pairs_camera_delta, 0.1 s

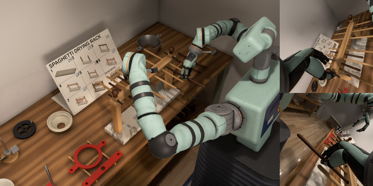R 224 -80 1476, -7 75 65, -66 46 -60, 5, tips 12 34 104, 19 51 107, 4 51 107. L -39 -46 1247, 0 69 72, 33 68 -65, 35, tips 12 -16 105, 18 -63 105, 4 -63 105. Base. Camera 1250, 1 -70 -72

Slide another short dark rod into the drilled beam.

R: position x=-8 y=-5 z=+4 grip=-5 thumb thumb_x=+0 thumb_y=+9 thumb_z=-3 index index_x=+0 index_y=-4 index_z=-1 middle middle_x=+0 middle_y=-5 middle_z=-2 | L: position x=+0 y=+0 z=+0 rotation rx=-0.1 ry=+0.0 rz=+0.0 grip=-1 thumb thumb_x=+0 thumb_y=+1 thumb_z=+0 index index_x=+0 index_y=-1 index_z=+0 middle middle_x=-1 middle_y=+0 middle_z=+1
